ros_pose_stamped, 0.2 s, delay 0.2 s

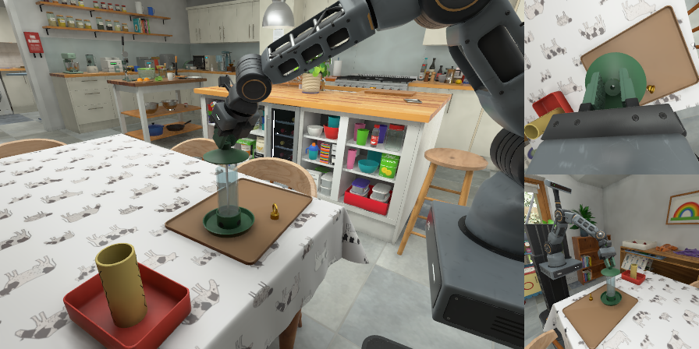R 668 55 253, 56 -23 -80, -39 -92 -1, 25. Camera 290 600 444, 41 -82 -40, -89 -45 1
pose: {position: {x: 0.6678, y: 0.0546, z: 0.2525}, orientation: {x: 0.929, y: -0.189, z: 0.314, w: 0.061}}
gripper: {position: 0.0250}

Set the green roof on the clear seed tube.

pose: {position: {x: 0.6681, y: 0.0548, z: 0.2429}, orientation: {x: 0.929, y: -0.188, z: 0.314, w: 0.061}}
gripper: {position: 0.0000}
